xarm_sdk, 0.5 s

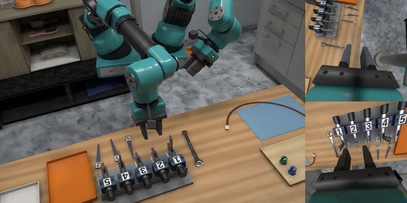R 808 4 189, 17 4 -98, 23 -97 0, 34. L 571 165 237, 23 -74 -64, -97 -22 -10, 28. Camera 1420 -3 832, -76 2 -65, 9 99 -7
right.set_servo_cartesian([808.0, 3.8, 188.8, 179.8, -10.0, 13.2])
right.set_gripper_position(311)
left.set_servo_cartesian([570.6, 165.5, 237.0, -171.5, -49.9, -83.8])
left.set_gripper_position(250)

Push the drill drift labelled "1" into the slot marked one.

right.set_servo_cartesian([791.9, 65.6, 137.8, 180.2, -9.8, 13.1])
right.set_gripper_position(166)
left.set_servo_cartesian([570.5, 165.6, 237.1, -171.4, -49.9, -83.9])
